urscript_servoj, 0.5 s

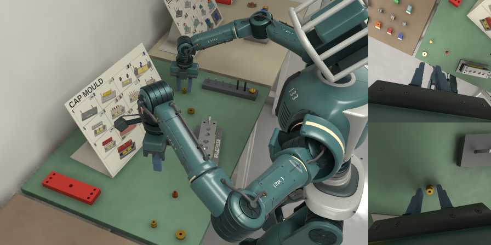R joints 90 31 -110 62 -80 73 -76, 585 -254 24, 0 0 -100, -97 -25 0, 34. L joints 132 72 -105 104 109 -111 48, 380 380 302, 0 0 -100, 25 -97 0, 25. Torso joints 399. Base. Camera 61 967 1046, 29 -68 -68, -92 -40 1
servoj([1.5783, 0.5487, -1.9269, 1.0802, -1.3946, 1.2666, -1.3179]) # right
rq_move(176) # right
servoj([2.2992, 1.2598, -1.8273, 1.8158, 1.8968, -1.9387, 0.8374]) # left
rq_move(196) # left
set_torso([0.399])
set_base([0.000, 0.000, 0.0000])

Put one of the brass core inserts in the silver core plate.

servoj([1.5781, 0.5485, -1.9268, 1.0791, -1.3944, 1.2670, -1.3184]) # right
rq_move(255) # right
set_base([0.000, 0.000, -0.0001])
